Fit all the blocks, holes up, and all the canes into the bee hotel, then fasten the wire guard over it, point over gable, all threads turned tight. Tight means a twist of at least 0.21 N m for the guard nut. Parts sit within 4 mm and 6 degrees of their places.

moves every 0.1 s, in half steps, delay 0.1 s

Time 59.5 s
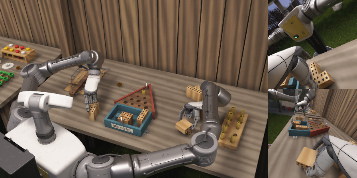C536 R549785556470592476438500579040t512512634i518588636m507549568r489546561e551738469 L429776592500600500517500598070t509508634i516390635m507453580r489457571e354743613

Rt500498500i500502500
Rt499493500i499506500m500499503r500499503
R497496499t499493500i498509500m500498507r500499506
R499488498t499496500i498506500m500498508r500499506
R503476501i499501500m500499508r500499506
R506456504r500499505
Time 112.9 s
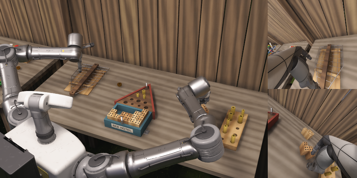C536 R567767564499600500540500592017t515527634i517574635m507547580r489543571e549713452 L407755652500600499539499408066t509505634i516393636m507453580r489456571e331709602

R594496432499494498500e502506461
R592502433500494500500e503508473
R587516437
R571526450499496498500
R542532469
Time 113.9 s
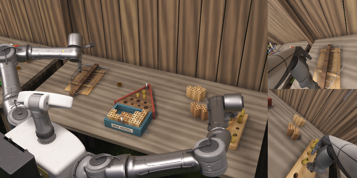C536 R595774545500600500535500594017t515527634i517574635m507547580r489543571e550717440 L407755652500600500539499408066t509505634i516393636m507453580r489456571e331708602

hold
hold
R494498502
hold
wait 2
R499516496t500503500i499498500
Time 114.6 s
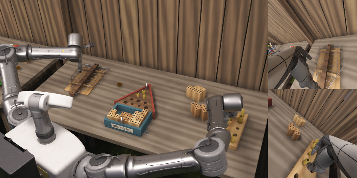C536 R594774545500600500535500594017t515527634i517574635m507547580r489543571e550717440 L407755652500600500539499408066t509505634i516393636m507453580r489456571e331708602

R499532496t501505500i500496500
R499536496500498500500i500495500
R497530499t500504500i500495500
R497516499t500503500i500495500
Rt500503500i500495500
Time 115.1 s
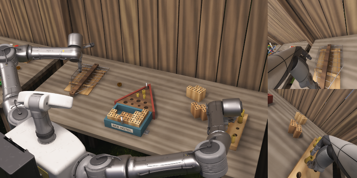C536 R594781545500600500534500594009t516533634i516569636m507547580r489543571e551720440 L408755652500600500539499408066t509505634i516393636m507453580r489456571e331708602

Rt501503500i501495500
Rt501504500
Rt501511497i502488496m500500499r500500499
Rt502524491i504476490m500500497r500500497
Rt504533485i506467483m500500496
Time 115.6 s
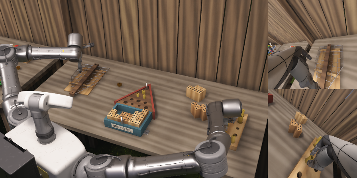C536 R594782545500600500534500594004t516535634i517564636m507547579r489543570e551720440 L407755652500600500539500408066t509505634i516393636m507453580r489456571e331708602

Rt504533485r500500497
R497494499t504533485i506467483m500500497r500500497
R497474499t504533485m500500497r500500497
R496450500t504533485m500500497r500500497
R481438507t504533485m500500497r500501497e495474508
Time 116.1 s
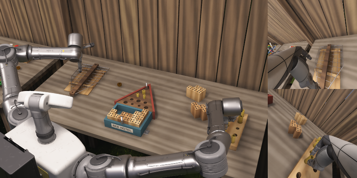C536 R594777545500600500534500594003t516537634i517564635m507547574r489543565e551719440 L408755652500600500539500408066t509505634i516393636m507453580r489456571e331708602

R460442519t504533485m500500497r500501497
R432460536t504533485m500500497
R410480549t504533485m500500497r500501498
R399492555t504533485m500501497
R397494556t504533485r500501499e498490539
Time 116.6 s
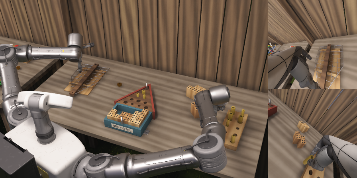C536 R579769553500600500534500594003t516537634i517564635m507547570r489545561e550714442 L407755652500600500539499408066t509505634i516393636m507453580r489456571e331708602

R397494556t504533485r500502499e496488546
R397496554t504533485e496492553
R397496554t504533485e496496557
R397496556503500501500t504533485e494496562
R397494556t504533485
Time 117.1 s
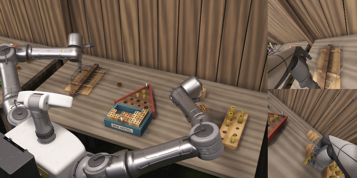C536 R552768568500600500534500594003t516537634i517564635m507548568r489547560e549712453 L407755652500600500539499408066t509505634i516393636m507453580r489456571e331708602

R397496554t504533485
R397496554t504533485
R397494556t504533485
R397494556t504533485e474494583
R397494554t504533485e468492585
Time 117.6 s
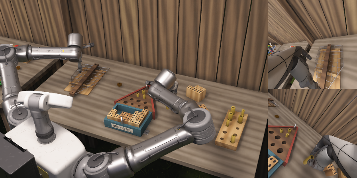C536 R525767583500600501534499594003t516537634i517564635m507548568r489547560e546711471 L407755653500600500539500408066t509505634i516393636m507453580r489456571e331708602

R398494554502500499500t504533485e464494584
R398494554t504533485e460498586
R398496554t504533485e454498586
R400496553t504533485e448496584
R402496552t504533485
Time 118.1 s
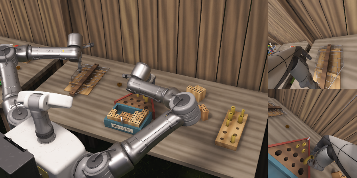C536 R499766598500600501535499594003t516537634i517564635m507548568r489547560e536709493 L407755653500600500539499408066t509505634i516393636m507453580r489456571e331708602

R409498547t504533485
R434508534t504533485
R462516519t504533485
R487512505t504533485
R497504499t504533485
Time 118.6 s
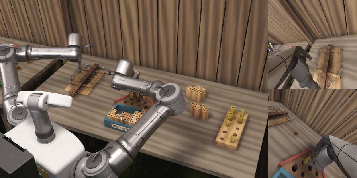C536 R481768608500600501535499594003t516537634i517564635m507548568r489547560e524710509 L407755653500600499539499408066t509505634i516393636m507453580r489456571e331708602

Rt504533485
Rt504533485
Rt504533485
Rt504533485
R503498497t504533485
R504496494t504533485
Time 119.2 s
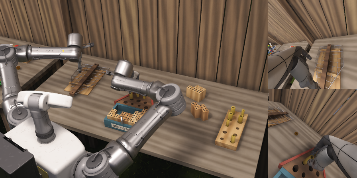C536 R481768608500600501534499594003t516537634i517564635m507548568r489547560e524710509 L407755653500600499539499408066t509505634i516393636m507453580r489456571e331708602

Rt504533485
Rt504533485
R499498498t504533485
Rt504533485
R502502499t504533485
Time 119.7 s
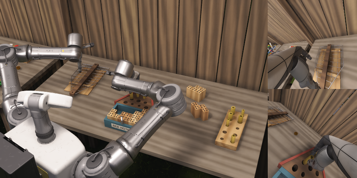C536 R482768608500600501534499594003t516537634i517564635m507548568r489547560e524710509 L407755653500600499539499408066t509505634i516393636m507453580r489456571e331708602

R503508501t504533485
R503514501501500502500t504533485
R501516497t504533485
R500514496t504533485
Rt504533485
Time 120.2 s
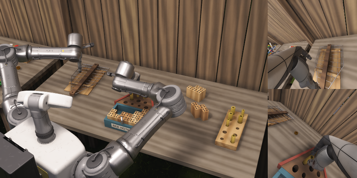C536 R482771608499600501534499594003t516537634i517564635m507548568r489547560e525712509 L407755653500600499539499408066t509505634i516393636m507453580r489456571e331708602

R499500498t504533485
Rt504533485
Rt504533485
R501510497t504533485 L497496499500496500500t501498500i500503500
R500534496t504533485e500518506 L491490504500490500500t501494500i500507500
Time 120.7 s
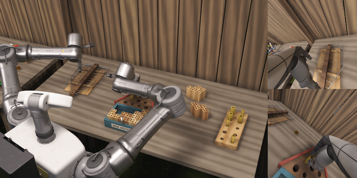C536 R482772608500600501534499594003t516537634i517564635m507548568r489547560e525713509 L407755653500600499539499408066t509505634i516393636m507453580r489456571e331708602

R500546496t502517494i503482493 L485498506500480500500t502491500i500509500
R499540498t500499500i500499500 L484518508501470502500t502490500i500510500
R499526498i500501500 L484536508501462502500t502490500i500510500
L484542508500460500500t502490500i500511500
Rt500501500i500501500 L483542506500460500500t502490500i500511500
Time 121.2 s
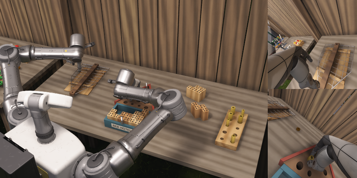C536 R482781608499600501534499594007t516534634i517566636m507548568r489547560e525718510 L403760655500600499560499420044t512491634i517408636m507453580r489456571e334710604

Rt500500499 L483542506501462502500t502490500i500510500
R501486497t499496499i499504499m500500501 L486540508503462501500t502492500i500504500e530506512
R501464497t499493499i499507499m500499505r500498505 L486542508501460502500t500502500i500502500e533496509
R510444492t499497501i499503500m500499505 L487542505500460500500t500494499i501511498m500500499r500500499e535494508
R524438484500502500500t500497501i500504501m500500505r500499506 L487542505500460500500t500502500i500502500m499500500r500501500e535496508
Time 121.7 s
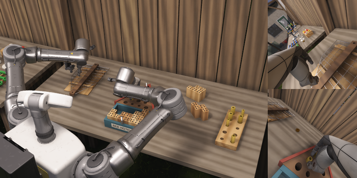C536 R483775608500600502534499594014t515529634i516572635m507547572r489545564e525714509 L399773658500600500586500450028t513481634i517421635m507453580r489456571e341711606

R549450471500504500500t499496500i500504500m500501504r500499505 L489538504501466502500t500498500e531506509
R578470458500506500500t499496500m500501504r500499505 L493534503501474502500t500499501e525514510
R598486448500508500500r500498504 L496526500500484500500t500498500e515514507
R603492444500508500500m499500502 Lr500499500
R600492443500508500500m499500502
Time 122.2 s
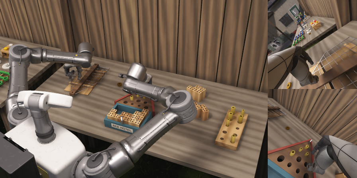C536 R500768599500600502539498592021t514525634i516576635m507548577r489543571e533710498 L397781659500600500595500468025t514479634i517421636m506453580r489457571e345713608

R601494445497508499500m500500502e537496428
R602494446497508499500
R602494446498506501500m500499501
R603496444500508500500m500499501
R603496444500508500500m500499501e522504434
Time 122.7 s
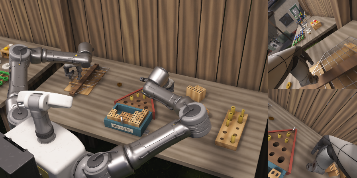C536 R526767586500600501545499589021t514525634i516576635m507547579r489543571e543710478 L397781659500600499595500468025t514478634i517421636m506453580r489456571e345713608

R601494445499508498500m500500501e516500440
R601494445499508498500e514502441
R602494446500508500500e512504446
R602494446500508500500
R602492446500508500500
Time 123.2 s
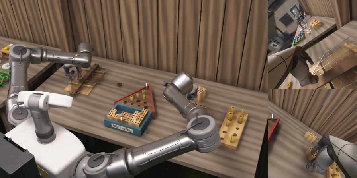C536 R556766571500600501552499586021t514525634i516576635m507547580r489543571e548711458 L397780659500600500595500468025t514478634i517421636m506453580r489456571e345713608

R601494445499508498500
R601494445499508498500
R601494445499508498500e502502471
R601494445500508500500e501498480
R600494447500508500500
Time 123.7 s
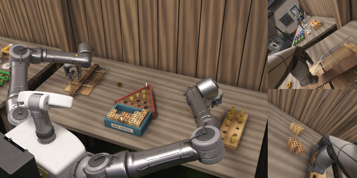C536 R580765558500600500557500582021t514525634i516576635m507547580r489543571e549712449 L397780659500600500595500468025t514478634i517421636m506453580r489456571e345713608

R598502448500508500500
R590516451499506498500
R569528461499506498500
R540532476
R515526490
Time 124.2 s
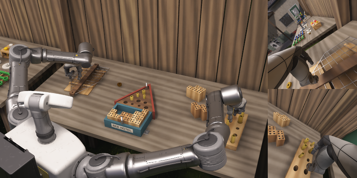C536 R602769547500600500562500579021t514525634i516576635m507547580r489543571e550715445 L397780659500600500595500468025t514478634i517421636m506453580r489456571e345713608

hold
hold
hold
hold
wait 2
R496498500 L497500499
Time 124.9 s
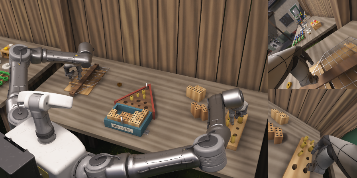C536 R603772546500600500562500579021t514525634i516576635m507547580r489543571e550717444 L397780659500600500595500468025t514478634i517421636m506453580r489456571e345713608

L496500500
hold
hold
hold
B503500500
B513499500
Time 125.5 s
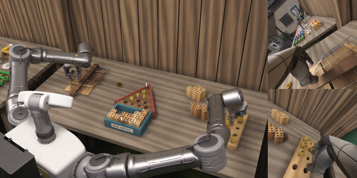C536 R603772546500600500562500579021t514525634i516576635m507547580r489543571e550717444 L397781659500600500595500468025t514478634i517421636m506453580r489456571e345713608

B525498500
B535498500
B539498500
L499498498 B536498500
B527498500
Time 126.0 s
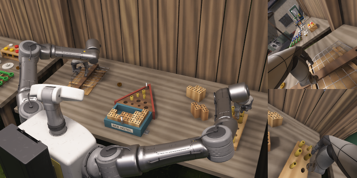C536 R614773558500600500562500579021t514525634i516576635m507547580r489543571e559717455 L407781671500600499595500468025t514478634i517421636m506453580r489456571e354713618

L493492492502500499500 B513499500
L493492492
hold
hold
hold
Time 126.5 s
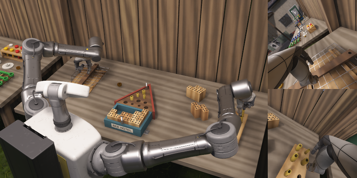C536 R616771561501600500562499579021t514525634i516576635m507547580r489543571e564716459 L409780673500600500595500468025t514478634i517421636m506453580r489456571e358713623

hold
hold
hold
R497520497t500501500
R499544496t501505500i500496500
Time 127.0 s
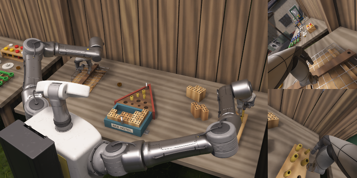C536 R616772561500600500562500579021t514525634i516576635m507547580r489543571e564717459 L410780674500600500595500468025t514478634i517421636m506453580r489456571e358713623

R499550498
R499536498t501505500i500496500
R497518499t501504500i500496500
Rt501504500i500496500
Rt501504500i500496500
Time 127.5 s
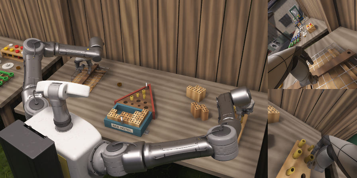C536 R616781561500600500562500579011t515532634i517571635m507547580r489543571e565721459 L410780674500600500595500468025t514478634i517421636m506453580r489456571e358713623

Rt501504500i500496500
R499498498t500499500i500499500
Rt501512496i502488496m500500499r500501499
Rt502525491i504476491m500500496r500500497
Rt504534485i506468485r500500497
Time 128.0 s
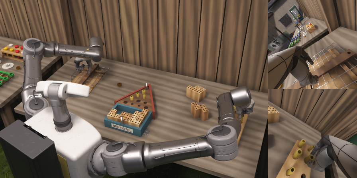C536 R616781561500600500562500579006t516535634i517567635m507547579r489544570e565721459 L410780674500600500595500468025t514478634i517421636m506453580r489456571e358713623

R497494499t503532486m500500497r500500497
R497472499t504533485i506468485m500500497r500500497
R497446499t503532486m500500497r500500497
R497416499t503532486m500500497r500500497
R491400499t503532486m500500497r500501497e492460512
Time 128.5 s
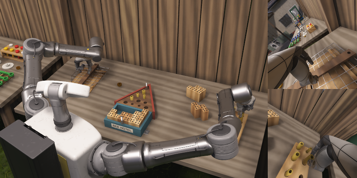C536 R616772561500600500562500579005t516536634i517567635m507547574r489543565e564717459 L410780674500600500595500468025t514478634i517421636m506453580r489456571e358713623

R465408509t503532485m500500497r500501497
R433434521500498500500t503532485m500500497
R408468528500496500500t503532486m500500497r500501498
R395488533500494500500t503532486m500501497
R389500536500494500500t503532486r500501499e497492516
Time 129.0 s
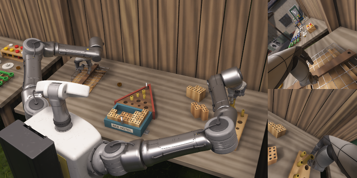C536 R602758566501600501560499580005t516536634i517567635m507548569r489545561e562711459 L410780674500600500595500468025t514478634i517421636m506453580r489456571e358713623

R388504536499494503500t503532486r500502499e496488523
R388506536501494502500t503532486e497490531
R388506536500494500500t503532486
R389508536500494500500t503532486
R388508536501494502500t503532486
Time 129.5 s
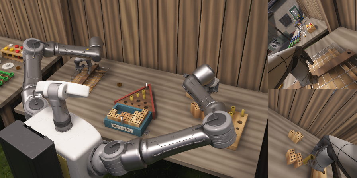C536 R573759576501600500556499583006t516536634i517567635m507548568r489547560e561708463 L410780674500600500595500468025t514478634i517421636m506453580r489456571e358713623

R389506536501494502500t503532486
R389506536t503532486e492492557
R389506536500496500500t503532486e488490564
R387506534500494500500t503532486e485492568
R389504534501492502500t503532486e484496570
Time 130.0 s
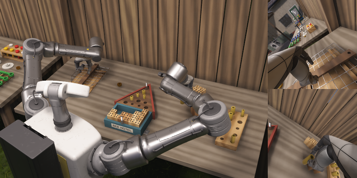C536 R544761586501600501553499585006t516536634i517567635m507548568r489547560e560707476 L410780674500600500595500468025t514478634i517421636m506453580r489456571e358713623

R389506536501494502500t503532486e479494574
R389506536501494502500t503532486
R389506534500494500500t503532486
R389504536500494500500t503532486
R389506536t503532486
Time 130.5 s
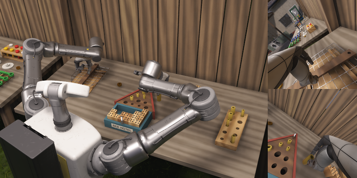C536 R515763595501600501548499588006t516536634i517567635m507548568r489547560e554705495 L410781674500600500595500468025t514478634i517421636m506453580r489456571e358713623

R395508533503496501500t502532486e454498582
R404510528503494501500t502532486
R428516519t502532486
R459520511t502532486
R484514504t502532486
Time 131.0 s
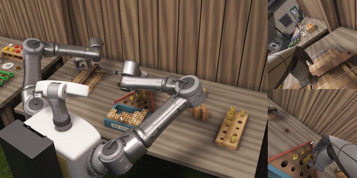C536 R491767603501600501545498589006t516536634i517567635m507548568r489547560e543705514 L410781674500600500595500468025t514478634i517421636m506453580r489456571e358713623

Rt502532486
R500498496t502532486
Rt502532486
Rt502532486
Rt502532486
R503500497t502532486
